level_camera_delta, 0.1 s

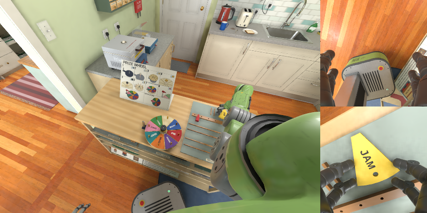R 493 746 506, 0 100 0, 74 0 -67, 61, tips 18 -39 140, 18 39 140, -18 39 140, -18 -39 140. L -416 929 -87, 0 100 0, -4 0 100, 126, tips 18 74 147, 18 -74 147, -18 -74 147, -18 74 147. Base. Head -20 52. Camera 1617, 2 79 62, 100 -2 0

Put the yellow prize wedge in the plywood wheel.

R500507500500500500494t500504495i500494494m500494493r500505493 L500500500 B500500500
